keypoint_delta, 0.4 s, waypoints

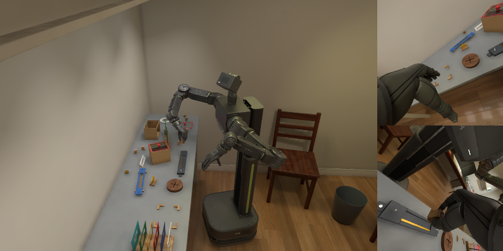R -65 1060 1603, -12 94 -32, 93 0 -37, 8, tips 13 24 104, 13 54 105, 6 37 59, -8 35 52, -18 34 47. L 114 952 1169, 0 100 0, 98 0 18, 81, tips 13 10 103, 18 -89 104, 3 -90 105, -11 -90 102, -24 -88 86. Base. Camera 2079, -1 50 86, 100 2 0

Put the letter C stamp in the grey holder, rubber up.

R491572492527499485514499502t501506499i501495499m500500499r500500499l500500500 L500500500 B500500500
